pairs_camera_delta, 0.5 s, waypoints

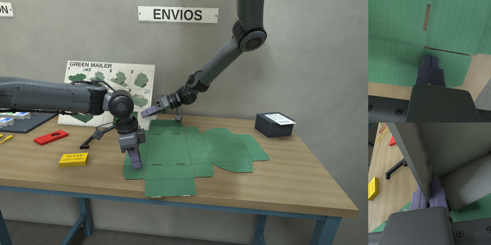R -175 -36 1036, -91 41 3, 10 14 99, 7. L -152 134 755, 14 91 40, 9 39 -92, 0. Base. Camera 435, 3 -92 -38

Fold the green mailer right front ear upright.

R: position x=+1 y=+1 z=-5 rotation rx=+0.2 ry=+0.2 rz=-0.1 grip=-7 | L: position x=-9 y=-33 z=+21 rotation rx=+3.8 ry=+0.9 rz=+1.0 grip=+5 | base forward=+0 left=+0 turn_left=+0.0
